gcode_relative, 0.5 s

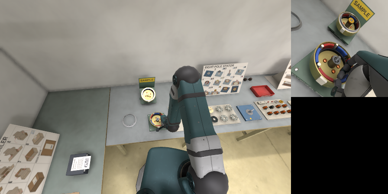R 392 148 863, -8 1 -100, 95 32 -7, 0, tips 18 36 106, 19 54 108, 7 45 63. Base. Head 14 55. Camera 10 190 1758, 56 14 -82, 24 -97 0

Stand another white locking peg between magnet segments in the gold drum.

G91 G1 X0.3 Y0.0 Z0.9 A0.0 B0.0 C0.0 S7.0
M100 (thumb) -0.5 -11.1 3.0
M100 (index) -2.0 10.1 2.3
